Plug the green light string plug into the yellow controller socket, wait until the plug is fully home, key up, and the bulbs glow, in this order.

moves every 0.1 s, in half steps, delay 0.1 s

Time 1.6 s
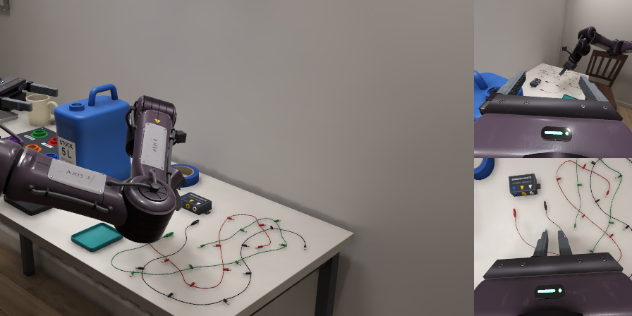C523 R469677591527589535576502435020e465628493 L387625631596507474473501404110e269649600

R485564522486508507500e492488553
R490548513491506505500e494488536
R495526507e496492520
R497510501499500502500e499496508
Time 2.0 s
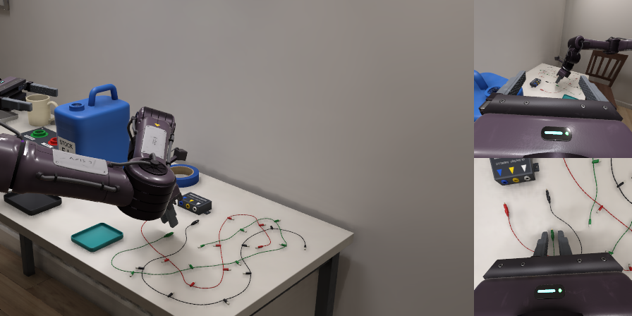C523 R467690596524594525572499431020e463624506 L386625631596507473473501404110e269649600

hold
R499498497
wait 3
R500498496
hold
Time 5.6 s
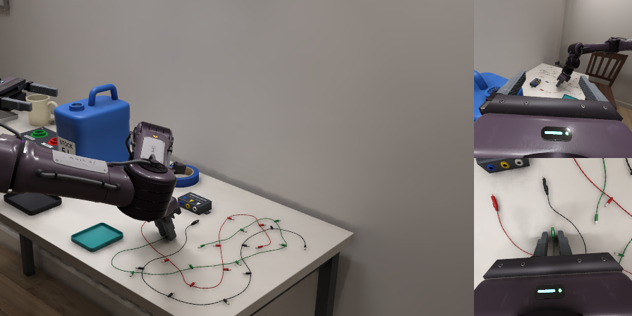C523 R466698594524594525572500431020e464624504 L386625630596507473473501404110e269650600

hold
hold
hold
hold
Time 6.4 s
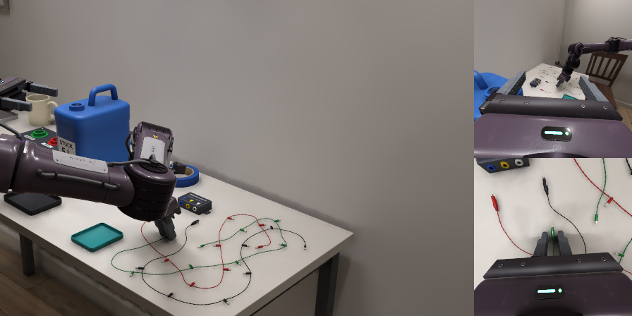C523 R466698594524594525572500431020e464624504 L386625631596507473473501404110e269650600

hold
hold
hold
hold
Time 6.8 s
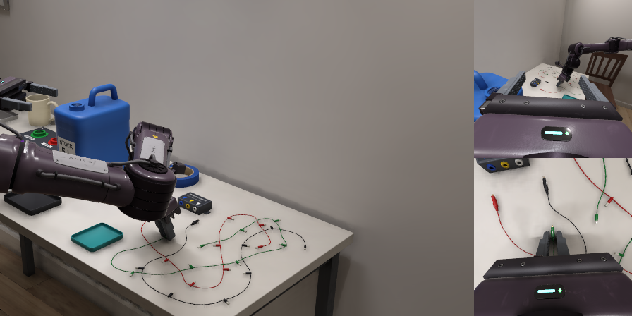C523 R466698594524594525572500431007e464624504 L386625630596507473473501404110e269650600

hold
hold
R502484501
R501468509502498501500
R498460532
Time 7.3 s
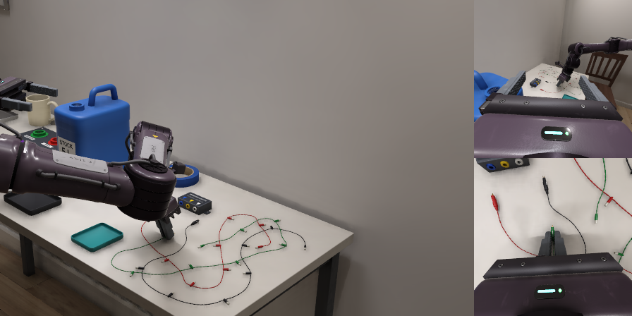C523 R466697594524594525572500431007e464624504 L386625631596507473473501404110e269650600

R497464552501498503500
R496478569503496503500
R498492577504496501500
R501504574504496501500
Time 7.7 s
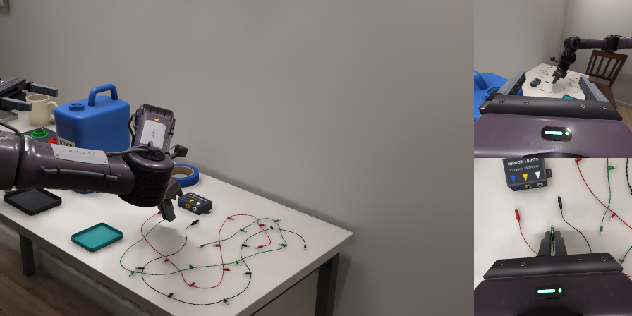C523 R465690605521594527574502433007e462621514 L386625631596507473473501404110e269650600

R508510568505496504500
R517518550
R521522534
R519516523
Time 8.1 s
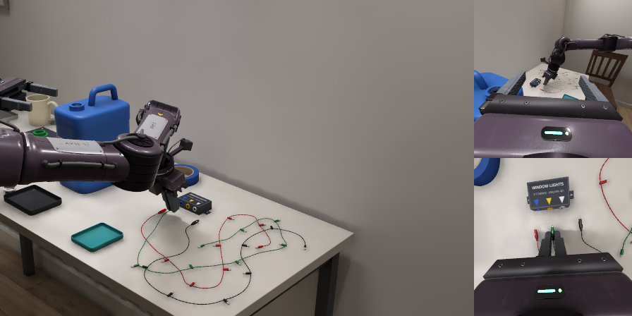C523 R467693620518594529576505435007e455620526 L386625631596507473473501404110e269650600

R516506515
R509500506
R503498499
hold
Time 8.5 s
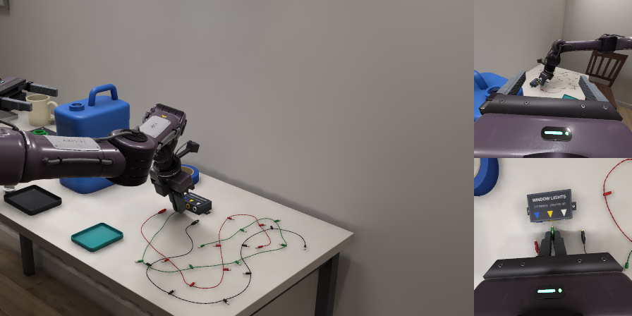C523 R471695624518594529576505435007e452620530 L386625631596507473473501404110e269650600

hold
R501498498
R503498503499498502500
R503498503
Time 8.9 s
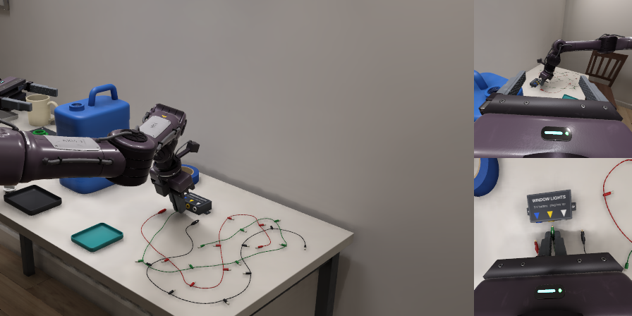C523 R471695624518594529576505435007e452620530 L386625631596507473473501404110e269650600

R504498501
R504498501
R506498502
R505498504503500499500
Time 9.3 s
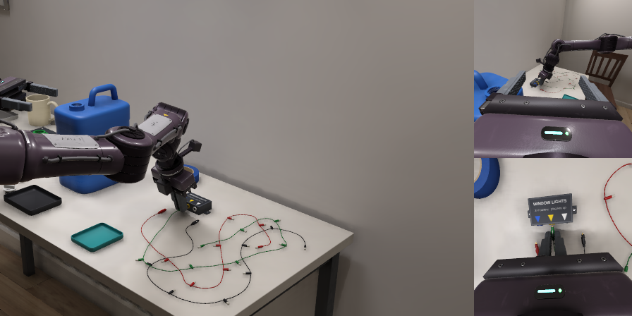C523 R472695626517594529576506435007e451619532 L386625631596507473473501404110e269650600

R505498504
R507498505
R508498507
R510498508
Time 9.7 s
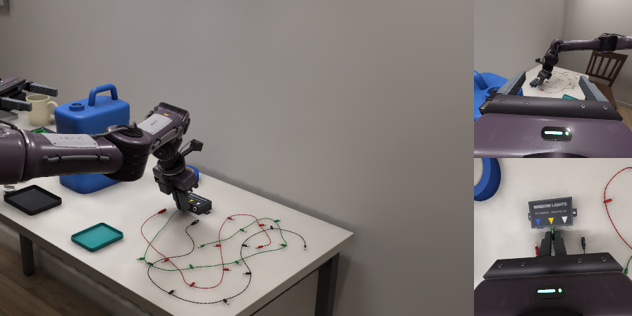C523 R473695627517594529576506436007e450619533 L386625630596507473473501404110e269650600

R511498511
hold
R507496505
R503496499
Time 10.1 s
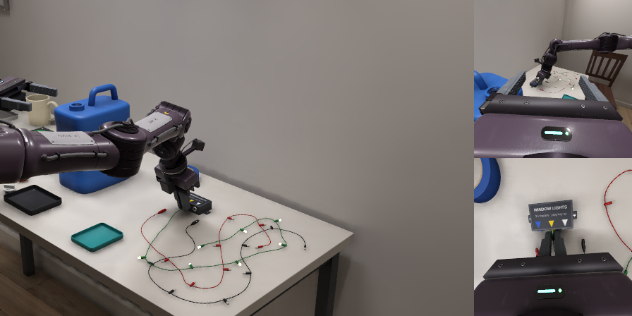C523 R473695627517594528576506436007e448618536 L386625630596507473473501404110e269650600

R500496496
R498496495
hold
hold
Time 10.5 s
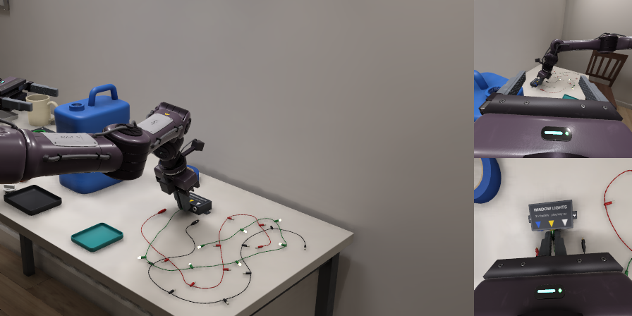C523 R473695627518594529576506436007e449619534 L387625631596507473473501404110e269650600

R498496495500500500514
R498496495500500500508
hold
hold
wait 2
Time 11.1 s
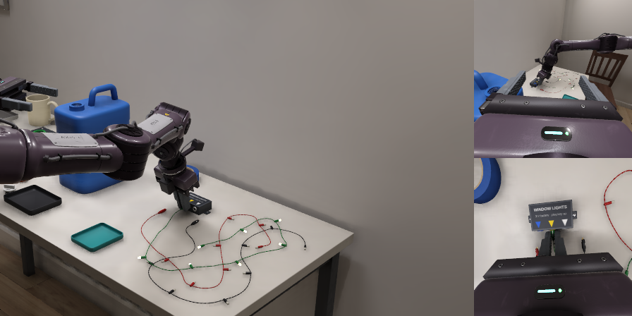C523 R473695627518594529576506435007e450619534 L386625631596507473473501404110e269650600

hold
hold
hold
hold
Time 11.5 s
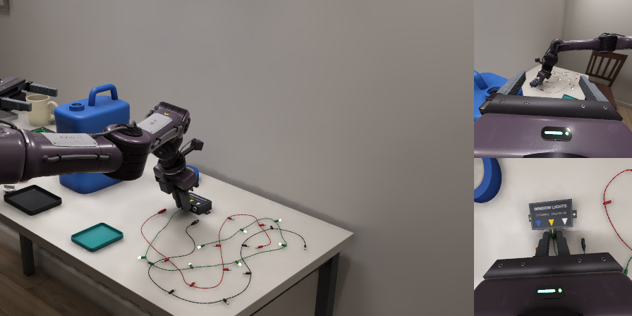C523 R473695627518594529576506435015e450618534 L386625630596507473473501404110e269650600

hold
hold
R497484490500500500535
R492466482
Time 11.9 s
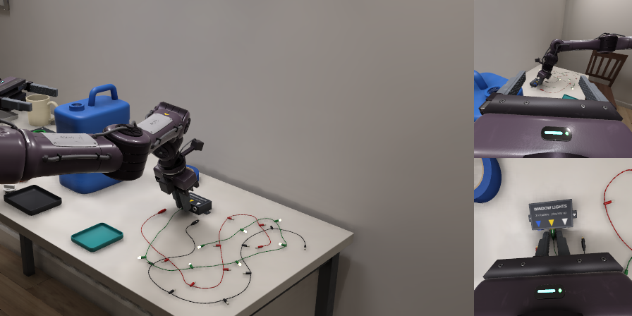C523 R473695627518594529576506436015e450619534 L386625631596507473473501404110e269650600

R484448470
R477436461501500498500
R472432452501500496500
R469432449501500496500e531472460
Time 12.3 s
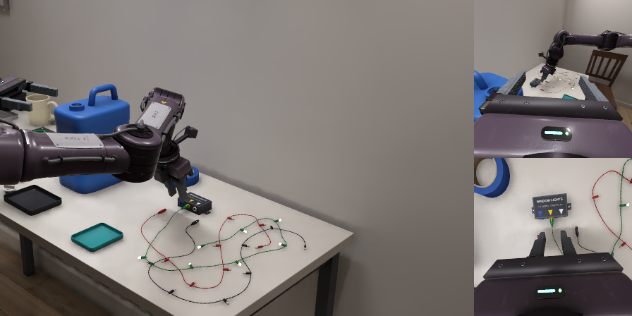C523 R469683621519593530576505436037e456616527 L386625631596507473473501404110e269650600

R470438450e525460469
R473446455499500497500e522452472
R478460463e513454484
R485472473e510468487
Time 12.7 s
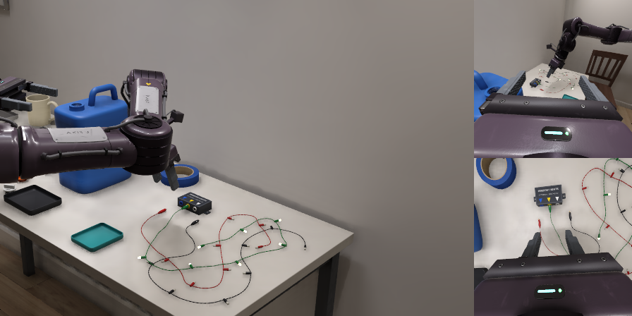C523 R463670611522593531577503436050e462608518 L386625630596507473473501404110e269649600

R491486484500502500500e505486493
R497496492e503494499
hold
hold
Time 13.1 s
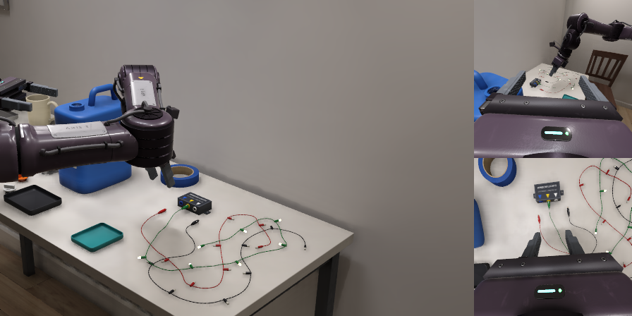C523 R461667608522593531576503435050e463604516 L386625631596507473473501404110e269650600

hold
hold
hold
hold
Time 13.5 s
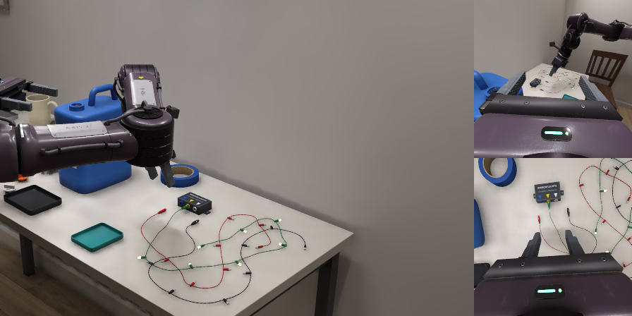C523 R461667608522593531576503435050e463603516 L386625631596507473473501404110e269650600

hold
hold
hold
hold
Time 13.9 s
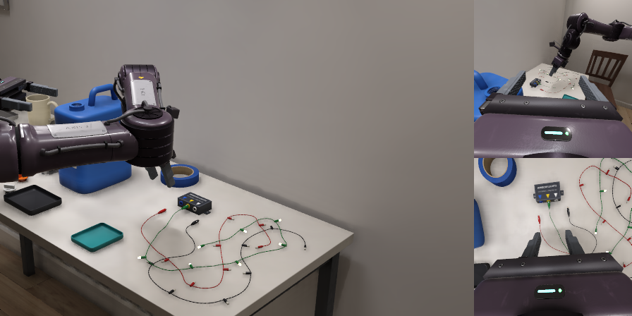C523 R461667608522593531576503435050e463603516 L386625631596507473473501404110e269650600

hold
hold
hold
hold
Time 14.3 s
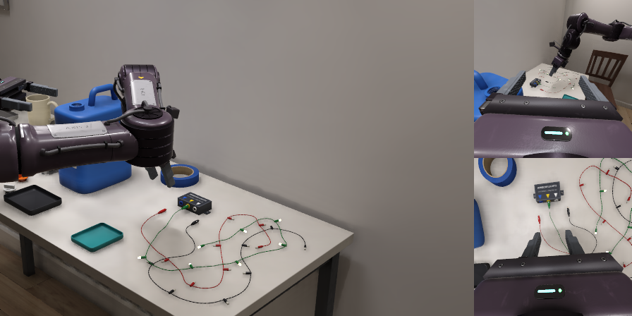C523 R461667608522593531576503435050e463603516 L386625631596507473473501404110e269650600

hold
hold
hold
hold
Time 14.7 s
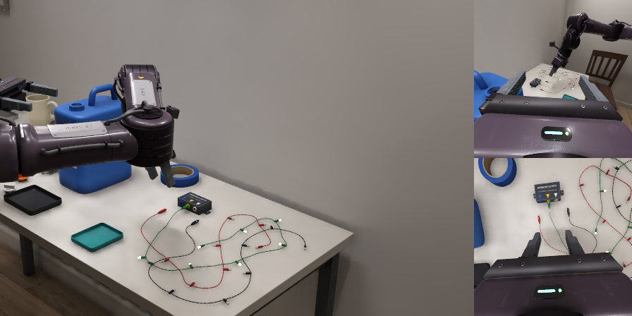C523 R461667608522593531576503435050e463603516 L386625631596507473473501404110e269650600

done
